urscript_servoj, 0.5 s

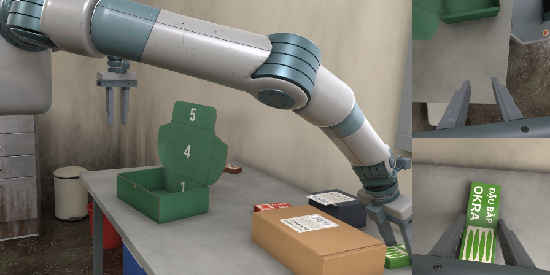R joints 75 53 -111 60 -101 31 -144, 756 -603 20, 48 -13 -87, -27 -96 0, 57. L joints 88 58 -93 131 86 -87 -17, 460 273 217, 0 0 -100, -100 0 0, 40. Torso joints 791. Base. Camera -157 -1009 434, 61 77 -19, 79 -61 4
servoj([1.3131, 0.9274, -1.9291, 1.0415, -1.7598, 0.5401, -2.5163]) # right
rq_move(141) # right
servoj([1.5329, 1.0107, -1.6172, 2.2805, 1.5000, -1.5253, -0.3036]) # left
rq_move(175) # left
set_torso([0.791])
set_base([0.000, 0.000, 0.0000])

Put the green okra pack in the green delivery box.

servoj([1.4282, 1.0034, -1.9231, 1.1832, -1.8129, 0.6501, -2.4602]) # right
rq_move(146) # right
servoj([1.5329, 1.0119, -1.6172, 2.2826, 1.4994, -1.5252, -0.3028]) # left
set_base([0.000, 0.000, -0.0005])
